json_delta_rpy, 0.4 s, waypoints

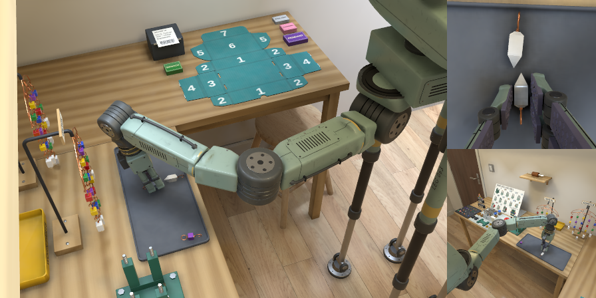R 779 -157 28, -20 -1 -98, -4 100 -1, 19. Base. Camera 813 715 983, -19 -68 -71, -95 30 -4

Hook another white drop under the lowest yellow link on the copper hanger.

{"arm": {"position": {"x": -0.6, "y": -0.3, "z": -0.3}, "grip": 0.09}, "base": {"forward": 0.1, "left": 0.0, "turn_left": 0.0}}
